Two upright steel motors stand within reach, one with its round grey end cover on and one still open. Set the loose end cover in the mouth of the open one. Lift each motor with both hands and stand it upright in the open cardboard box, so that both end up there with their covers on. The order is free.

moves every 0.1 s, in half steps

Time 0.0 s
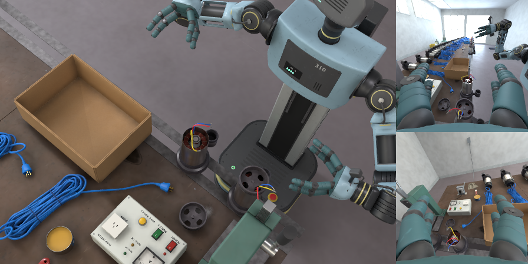C560 R499738468458529414417525549112t519434631i519566631m481566631r481434631e514792544 L588752376415507552553499585112t519566631i519434631m481434631r481566631e671804385

R503498501 L503500501
R503504501 L503504501
R503518501e500520500 L503518501e500518500
R503536501e500538500 L503536501e500536500
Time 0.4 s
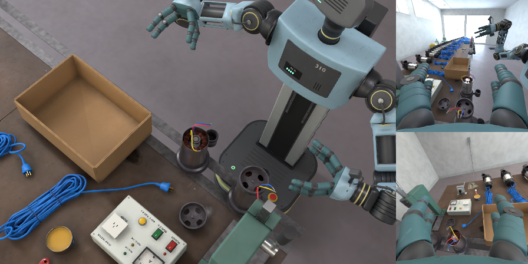C560 R499740468458529414417525549112t519434631i519566631m481566631r481434631e514793544 L588754376415507552553499585112t519566631i519434631m481434631r481566631e671805385

R501554502e502556499 L501554502e501552502
R501560502e503562497 L501560502e501558504
R501560502e503562497 L501558502e501556502
R503554501e502556499 L503554501e498554501
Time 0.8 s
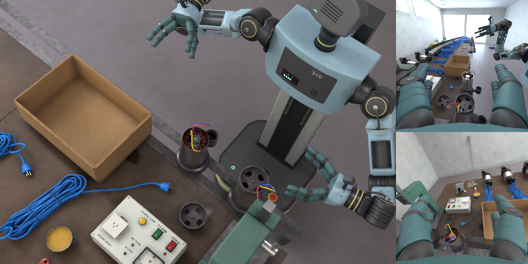C560 R499750468458529414417525549112t519434631i519566631m481566631r481434631e514803544 L588764376415507552552499585112t519566631i519434631m481434631r481566631e671814386

R503546501e499546503 L503546501e497550499
R503532501e494530506 L503534501e496540493
hold
hold
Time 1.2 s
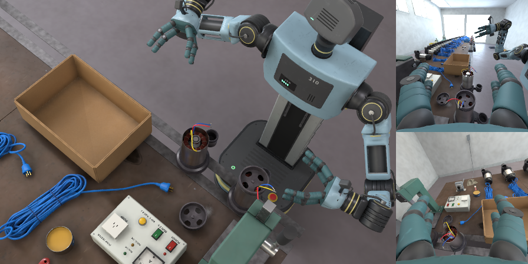C560 R499755468458529414417525549112t519434631i519566631m481566631r481434631e514809544 L588770376415507553553499585112t519566631i519434631m481434631r481566631e671821385

hold
hold
R490514508503512497500t500511500i500490500m500490500r500510500
R475532514506526492500t500512500i500488500m500488500r500512500
R457552523510542486500t500511500i500489500m500489500r500511500
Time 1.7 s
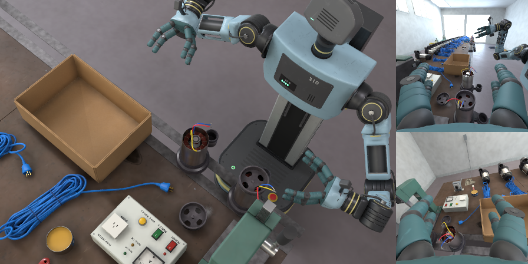C560 R497757469454531417420526554099t519443632i519558632m481558632r481442632e514809545 L588770376415507553553499585112t519566631i519434631m481434631r481566631e671822385

R444564527513554481500t500511499i500490499m500490499r500510499
R436572529515560480500t500511500i500490500m500490500r500511500
R434576530514564479500t500511500i500489500m500489500r500511500
R432576531517566480500t500512500i500489500m500489500r500511500
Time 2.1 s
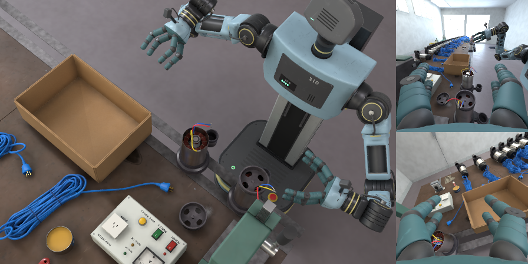C560 R486769474434543438445529579074t519456631i519546631m481546631r481454631e516810548 L588770376415507552553499585112t519566631i519434631m481434631r481566631e671822385

R430578531517568480500t500511500i500489500m500489500r500511500
R430578531517568480500t500510500i500489500m500489500r500511500
R430578531516566478500t500505500i500495500m500495500r500505500
R430578529516566478500t500503500i500495500m500495500r500505500
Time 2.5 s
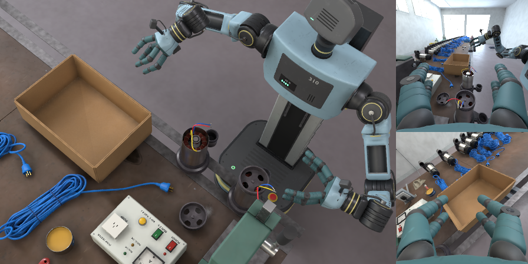C560 R474783479423557471483525595051t519468631i519535631m481535631r481465631e515803552 L588770376415507552553499585112t519566631i519434631m481434631r481566631e671822385

R427578528516566478500t500502499i500497499m500497499r500503499
R426578531517566480500t500507498i500490498m500490498r500510498
R426578537516566478500t500502499i500496499m500496499r500504499e502280493
R429574540516568478500t500498500i500499500m500499500r500500501e503286453
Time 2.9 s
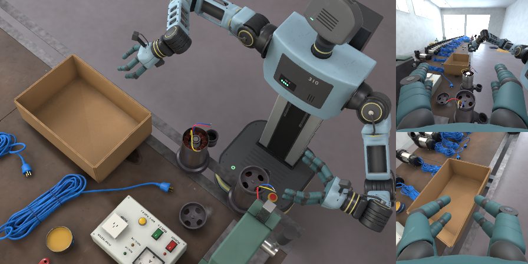C560 R461797485427568507523515596039t519473630i519528630m481528630r481472630e514777555 L588770376415507552552499585112t519566631i519434631m481434631r481566631e671822385

R435570534514566479500t500496501i500502501m500502501
R441568519513560481500r500498501
R449570512511552484500
R461578511507534489500
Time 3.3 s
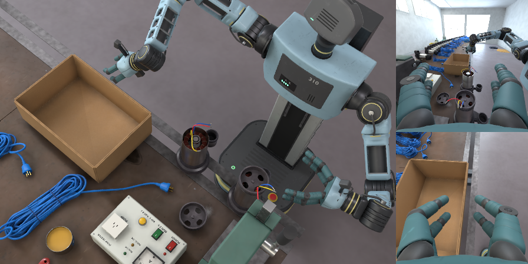C560 R451808490441573534554504584045t519469631i519530631m481530631r481469631e511755539 L588770376415507552552499585112t519566631i519434631m481434631r481566631e671822385

R474582511 L503498503
R486574509
R496558506
R501534502
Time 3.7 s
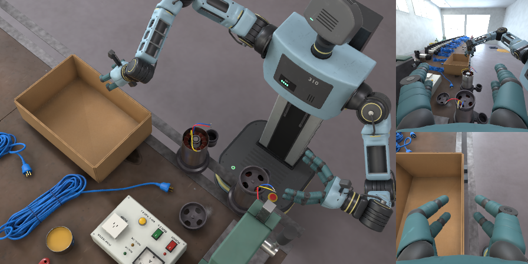C560 R447822492448574542563500577045t519469631i519530631m481530631r481469631e509757533 L588770376415507552552499585112t519566631i519434631m481434631r481566631e671822385

R503516501
hold
hold
hold
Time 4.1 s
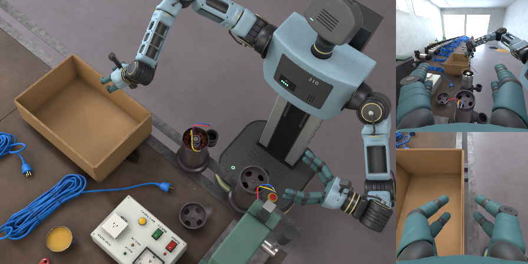C560 R447825492448574542563500578045t519469631i519530631m481530631r481469631e508757533 L588770376415507552553499585112t519566631i519434631m481434631r481566631e671822385

hold
hold
R503498501
R503496501
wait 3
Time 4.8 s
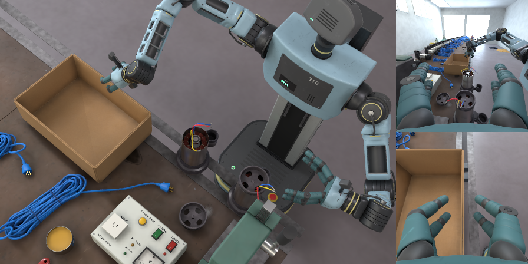C560 R447824492448574542563500578045t519469631i519530631m481530631r481469631e509757533 L588770376415507553553499585112t519566631i519434631m481434631r481566631e671822385

R499516504
R498534507
R494552508
R494558508
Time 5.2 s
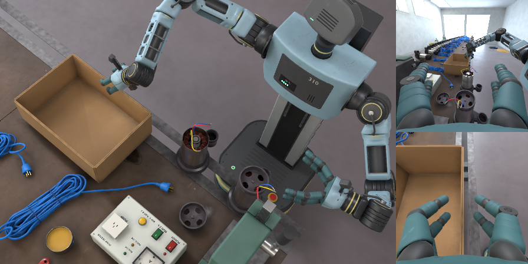C560 R446829493448574542563500578045t519469631i519530631m481530631r481469631e508758532 L588770376415507552553499585112t519566631i519434631m481434631r481566631e671822385

R494558508
R494554508
R494546508
R496536506
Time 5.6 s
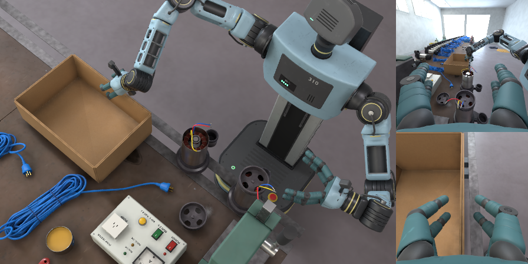C560 R445839494448574542563500578045t519469631i519530631m481530631r481469631e506761529 L588770376415507552553499585112t519566631i519434631m481434631r481566631e671822385

R499522504
R501510502
hold
hold
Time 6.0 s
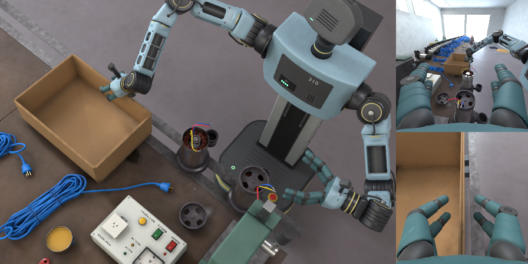C560 R444842494448574542563500578045t519469631i519530631m481530631r481469631e506762529 L588770376415507552553499585112t519566631i519434631m481434631r481566631e671822385

hold
Rt500505500i500495500m500495500r500506500
hold
Rt500505500i500495500m500495500r500506500
Rt500505500i500495500m500495500r500506500
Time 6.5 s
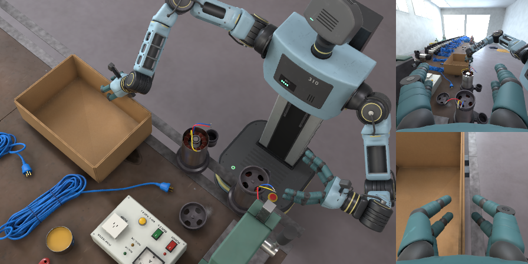C560 R444842494448574542563500578035t519474631i519526631m481526631r481475632e506762529 L588770376415507553553499585112t519566631i519434631m481434631r481566631e671822385

Rt500505500i500495500m500495500r500506500
Rt500505500i500495500m500495500r500506500
Rt500505500i500495500m500495500r500506500
Rt500504500i500495500m500495500r500506500
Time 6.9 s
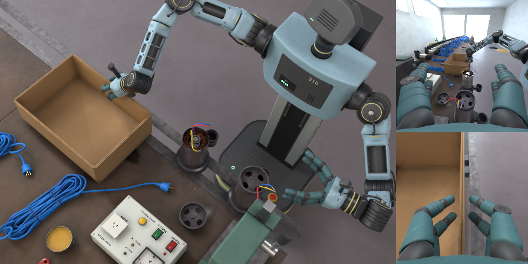C560 R444842494448574542563500578023t519481631i519520631m481520631r481482632e506762529 L588770376415507553553499585112t519566631i519434631m481434631r481566631e671822385

Rt500504500i500495500m500495500r500506500
Rt500504500i500495500m500495500r500506500
Rt500504500i500495500m500495500r500506500
Rt500504500i500495500m500495500r500506500
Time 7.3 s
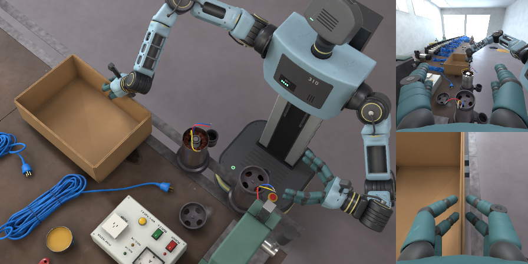C560 R444842494448574542563500578013t519486631i519514631m481514631r481489632e506762529 L588770376415507552553499585112t519566631i519434631m481434631r481566631e671822385

Rt500504500i500495500m500495500r500506499
Rt500504500i500495500m500495500r500501499
Rt500505500i500499500m500499500
Rt500505500
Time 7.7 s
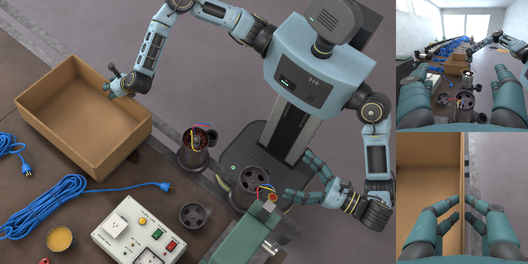C560 R444842494448574542563500578006t519490631i519512632m481512632r481489631e506762529 L588770376415507552553499585112t519566631i519434631m481434631r481566631e671822385

Rt500501499i500496498m500496498r500505498
Rt500504498i500489496m500489496r500510496
Rt500507496i500483493m500484493r500515494
Rt500508496i500483493m500484493r500516493
Ri500485493
hold
Rr500515493
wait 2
R522498503500496500500e502504518
R543498509500490500500
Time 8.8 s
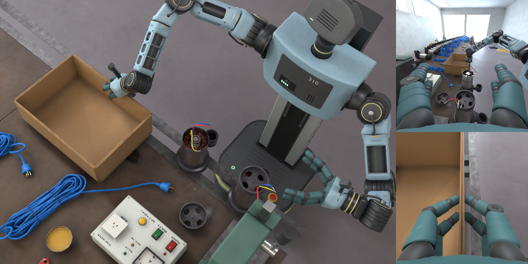C560 R445842494448574542563500578003t519491630i519510631m481510631r481491631e506762529 L588770376415507552553499585112t519566631i519434631m481434631r481566631e671822385

R568498514500486500500
R581498516500482500500
R589498515500480500500
R591498514502478499500m500488494
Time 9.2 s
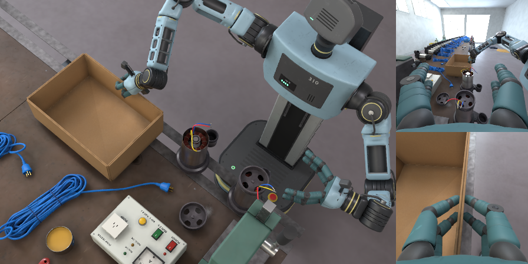C560 R457842496444574536555501584003t519491630i519510631m481508631r481489632e508764541 L588770376415507553553499585112t519566631i519434631m481434631r481566631e671822385

R591498514502478499500
R588500511502478499500
R575500509502482499500
R559498508502486499500
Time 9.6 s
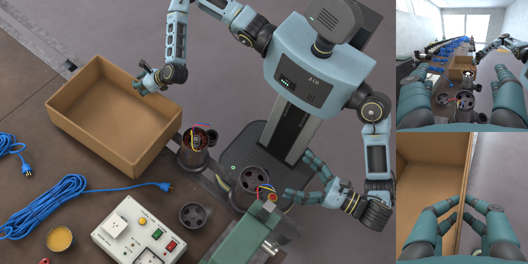C560 R471842498439574529545501590004t519491630i519511631m481507630r481488632e512768551 L588770376415507553553499585112t519566631i519434631m481434631r481566631e671821385

R538498507
hold
hold
hold
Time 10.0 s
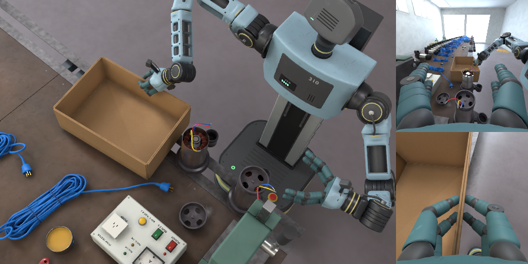C560 R476842498439574528542501591003t519491630i519511631m481508630r481489632e513766551 L588770376415507553553499585112t519566631i519434631m481434631r481566631e671821385

hold
hold
R508498499500496500500i500484493m500490495r500518492
R513498496
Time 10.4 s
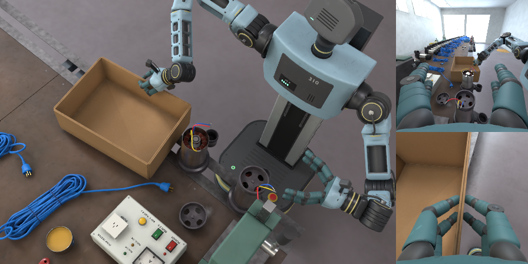C560 R476842499439574528541500591003t519491630i519511631m481508630r481489632e513766551 L588770376415507553553499585112t519566631i519434631m481434631r481566631e671821385

R516498493500494500500
R518498492
hold
hold
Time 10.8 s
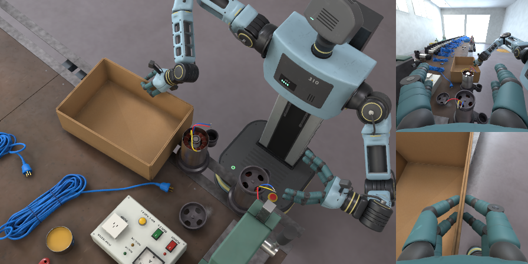C560 R478842497438574526540501592003t519491630i519511631m481508630r481488632e513767551 L588770376415507552553499585112t519566631i519434631m481434631r481566631e671821385

hold
hold
Rt500505498i500488495m500492497r500514494
Rt500502499i500496498m500497499r500505498
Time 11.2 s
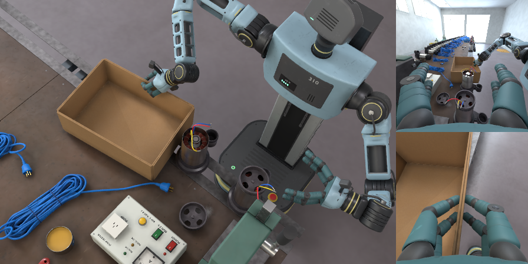C560 R478842497438574526540501592004t519491630i519511631m481508630r481488632e513767551 L588770376415507552553499585112t519566631i519434631m481434631r481566631e671821385

Rt500499500i500501500m500501500r500499500
Rt500497500i500503500m500503500r500497500
Rt500495500i500505500m500505500r500495500
R503498501500498500500t500483500i500517499m500518500r500483499
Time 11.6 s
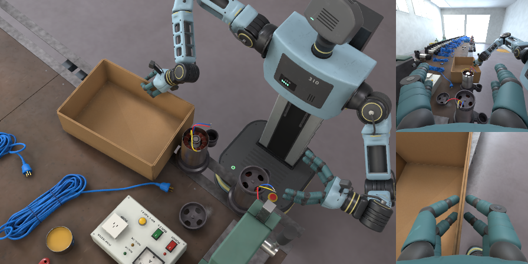C560 R478842497438574526539500592013t519487630i519515631m481512631r481484632e513767551 L588770376415507552553499585112t519566631i519434631m481434631r481566631e671821385

Rt500482500i500518499m500519500r500483499
Rt500486501i500513500
Rm500508500r500495500
hold
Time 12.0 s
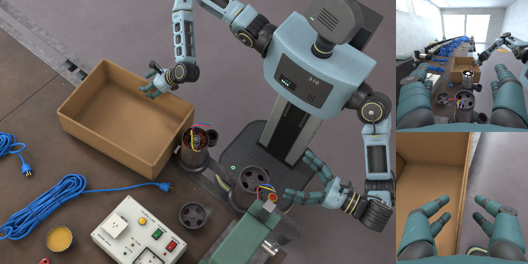C560 R478842497438574526539500592045t519470631i519530631m481530631r481470631e513766551 L588770376415507553553499585112t519566631i519434631m481434631r481566631e671821385

Rt500499500
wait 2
R502472499500496500500t500489500i500511500m500512500r500489500
R503444495500492500500t500477500i500523500m500524500r500477500
R502414487500482500500t500471500i500530500m500529500r500470500
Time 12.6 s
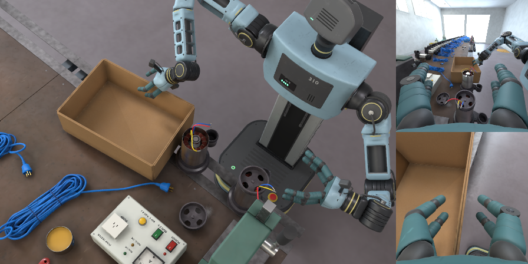C560 R478838496438574524537500593065t519459632i519540632m481540632r481461632e514763551 L588770376415507553553499585112t519566631i519434631m481434631r481566631e671821385

R501402477502470499500i500524499m500524499r500475499
R496408463502454499500t500488499
R492424450502440499500
R490436442499432498500m500503500
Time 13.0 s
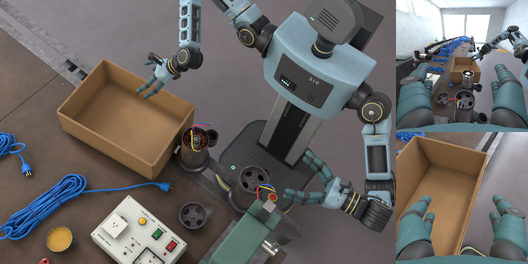C560 R478823490434575510514499599110t519437631i519563631m481563631r481437631e522751555 L589770376415507553553499585112t519566631i519434631m481434631r481566631e671822385

R486442437499428498500
R487444435499428498500i500501500
R487446435499426498500
R492450437499426498500
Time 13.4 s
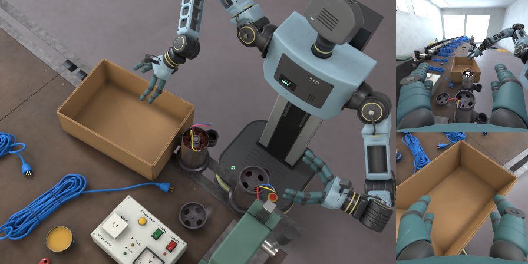C560 R476815480436576486477499597112t519436631i519564631m481564631r481436631e528748559 L588770376415507553553499585112t519566631i519434631m481434631r481566631e671821385

R497454440499426498500
R507462443497426499500
R514470445497426499500
R522478451496426499500
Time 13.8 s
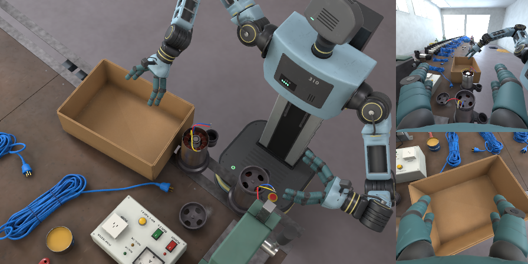C560 R476807468451577458434500575112t519436631i519564631m481564631r481436631e530750562 L588770376415507553553499585112t519566631i519434631m481434631r481566631e671821385

R529484453496426501500
R539492458494426502500
R546500460494426502500
R553508464492426501500
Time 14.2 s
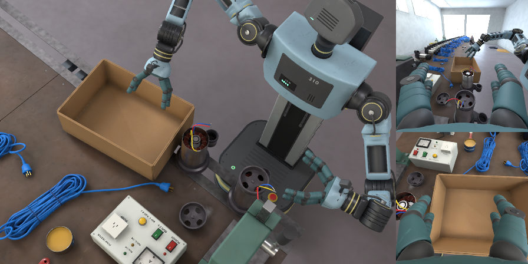C560 R482805460474575440409501541112t519436631i519564631m481564631r481436631e526759564 L588770376415507553553499585112t519566631i519434631m481434631r481566631e671821385

R561514467492426501500
R568520469492426501500
R573524472494426500500
R575526471494426500500
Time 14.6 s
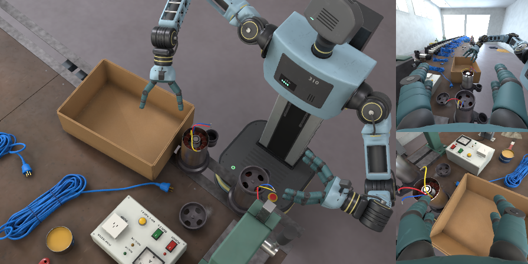C560 R494808454502572431400502498112t519436631i519564631m481564631r481436631e522768563 L588770376415507552553499585112t519566631i519434631m481434631r481566631e671821385

R573528472494428500500
R567528472492430501500
R558530473494436500500
R551538471494448500500
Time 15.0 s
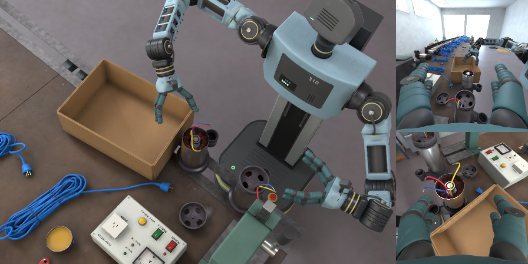C560 R506813449530570435409500458112t519436631i519564631m481564631r481436631e515778557 L588770376415507552553499585112t519566631i519434631m481434631r481566631e671821385

R546548468493462498500
R537548471495474497500
R526542477495482497500
R516524484497490499500
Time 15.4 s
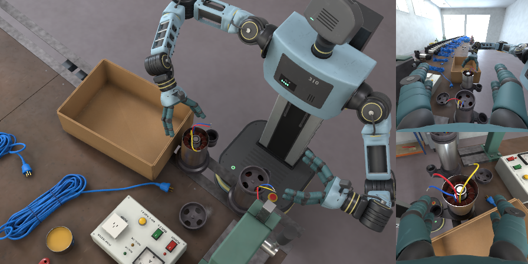C560 R512821444543567440419500441112t519436631i519564631m481564631r481436631e511788550 L588770376415507552553499585112t519566631i519434631m481434631r481566631e671821385

R508512493
hold
hold
hold
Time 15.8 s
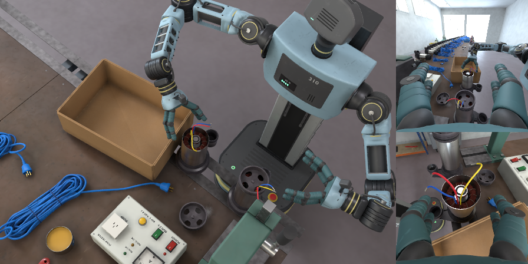C560 R513823443545567441420500440112t519436631i519564631m481564631r481436631e510789549 L588770376415507552553499585112t519566631i519434631m481434631r481566631e671821385

R510510492
R520524483
R527534474
R531540471
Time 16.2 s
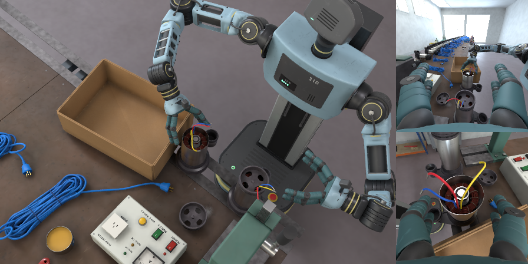C560 R516827440545567441420500440112t519436631i519564631m481564631r481436631e510792547 L588770376415507552553499585112t519566631i519434631m481434631r481566631e671821385

R530540469
R530538469
R525530473
R520524479
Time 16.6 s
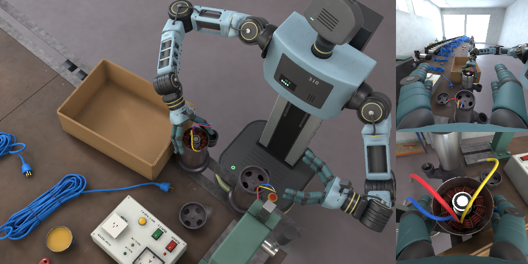C560 R521833434545567441420500440112t519436631i519564631m481564631r481436631e509797543 L588770376415507552553499585112t519566631i519434631m481434631r481566631e671821385

R513514487
hold
hold
hold
Rt500506500i500494500m500494500r500506500
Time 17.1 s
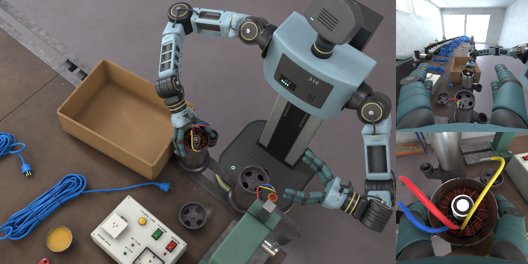C560 R522835433545567441420500440111t519437631i519564631m481564631r481436631e509799542 L588770376415507552553499585112t519566631i519434631m481434631r481566631e671821385

Rt500512500i500488500m500488500r500512500
Rt500512500i500488500m500489500r500512500
Rt500511500i500502500m500489500r500511500
Rt500499500m500489500r500511500
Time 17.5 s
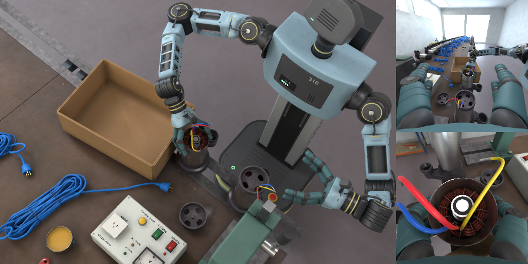C560 R522835433545567441420500440092t519448631i519556631m481553631r481448631e509799541 L588770376415507552553499585112t519566631i519434631m481434631r481566631e671822385

Rt499500500i500502501m500501500r500501500
Rt500510501i500477502m500485502r500513501
Rt500522500i500460500m500469500r500528500
Rt500529498i500452495m500456495r500542495
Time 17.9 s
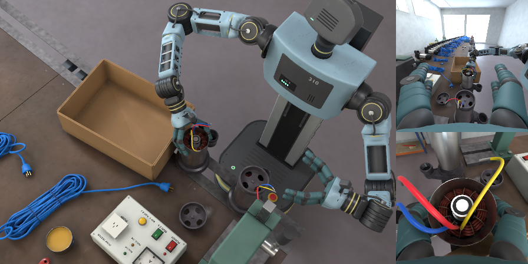C560 R522835433545567441420500440087t519450631i519553632m481552632r481450631e509799541 L588770376415507552553499585112t519566631i519434631m481434631r481566631e671821385

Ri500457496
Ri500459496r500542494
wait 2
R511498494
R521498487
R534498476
